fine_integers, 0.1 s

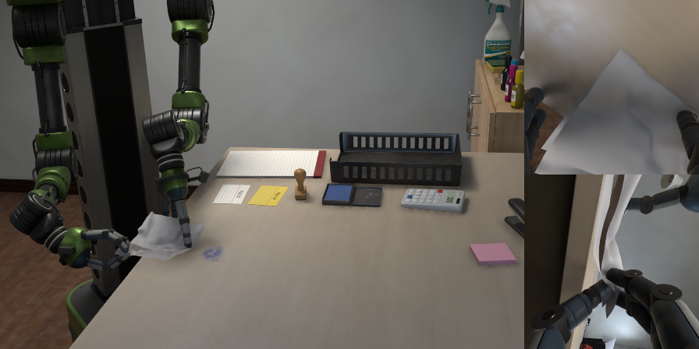R 641 -265 30, 70 71 0, -23 23 95, 0, tips 0 -7 146, 12 3 147, -12 3 147. L 587 -110 18, -5 1 -100, 98 -17 -5, 126, tips 0 76 145, 12 -74 146, -12 -74 147. Camera 1964 -700 714, -80 48 -36, 53 84 -6
64060,-26497,2985,3996,17675,15400,0,0,-718,14592,1152,335,14736,-1152,339,14700,58713,-10963,1810,-23786,-19973,495,12610,0,7559,14491,1152,-7411,14640,-1151,-7435,14651

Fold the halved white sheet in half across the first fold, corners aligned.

63561,-25956,4481,2146,17476,14005,0,0,1009,13685,1152,-1125,14009,-1151,-992,14046,58595,-10921,1495,-23692,-19832,685,12610,0,7363,14549,1151,-7336,14611,-1151,-7368,14646
